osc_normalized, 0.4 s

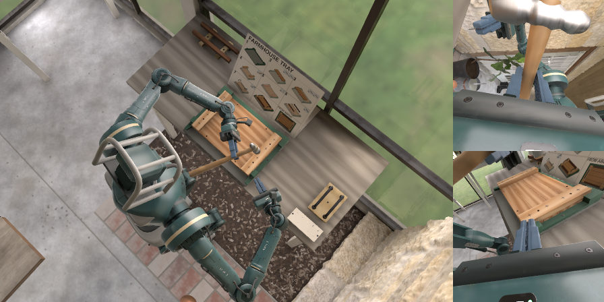R 391 -193 99, 20 92 -34, 98 -21 0, 2. L 371 -68 198, -46 -89 4, -22 15 96, 23. Base. Camera 164 -442 1744, 12 26 -96, 80 -60 -6

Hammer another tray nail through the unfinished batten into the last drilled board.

[0.009, 0.041, -0.006, 0.000, 0.000, 0.000, 1.00, -0.020, 0.035, 0.034, -0.017, -0.003, -0.035, 0.98, 0.000, 0.000, 0.000]
